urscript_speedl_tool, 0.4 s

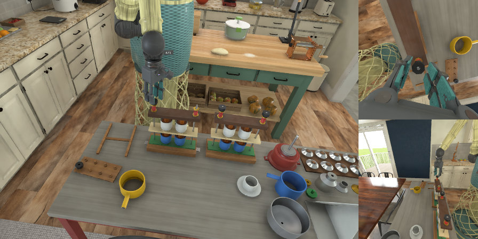R -73 528 745, 0 100 0, -64 0 -76, 40. Camera 1674, 5 66 75, 100 -7 0

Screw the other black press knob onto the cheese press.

speedl(in_tool([-0.044, 0.118, -0.082, 0.00, 0.00, -1.38]), a=5)
rq_move(164)
